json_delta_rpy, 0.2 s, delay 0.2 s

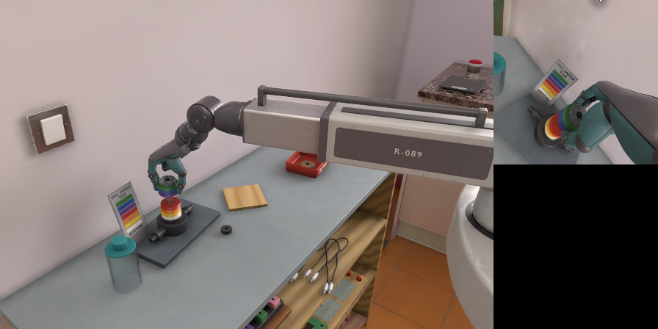R 779 -40 1002, 0 -1 -100, 100 -5 0, 42, tips 16 16 122, 23 74 123, 6 72 123, -8 29 64, -17 31 56. Base. Camera 328 713 1535, 27 -83 -48, -95 -31 -1

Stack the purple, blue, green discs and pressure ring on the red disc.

{"arm": {"position": {"x": -0.4, "y": 0.2, "z": -11.8}, "grip": 0.29}}
